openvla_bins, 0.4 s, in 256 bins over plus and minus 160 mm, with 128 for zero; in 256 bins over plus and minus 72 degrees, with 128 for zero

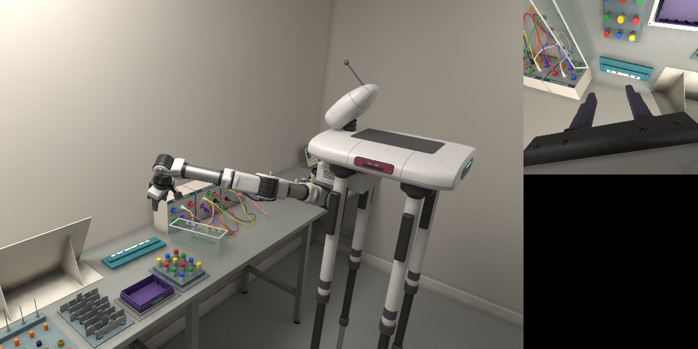R -400 112 1467, -26 64 72, -39 61 -68, 50. Base. Camera 966, 6 -93 -35

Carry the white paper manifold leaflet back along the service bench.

80 135 125 140 57 115 117 128 128 128
